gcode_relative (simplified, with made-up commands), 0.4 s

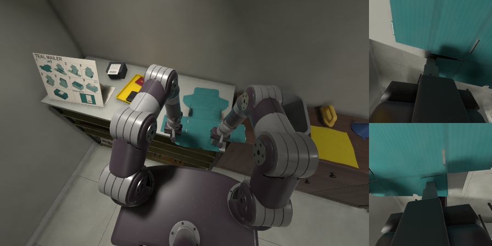R 379 -103 871, -7 22 -97, -2 -98 -22, 0. L 377 141 864, -8 10 -99, 0 -100 -10, 0. Base. Head 9 59. Camera 5 11 1672, 51 8 -86, 15 -99 0

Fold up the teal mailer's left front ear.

T1 G91 G1 X0.1 Y0.3 Z0.0
T2 G91 G1 X0.5 Y-3.3 Z8.4
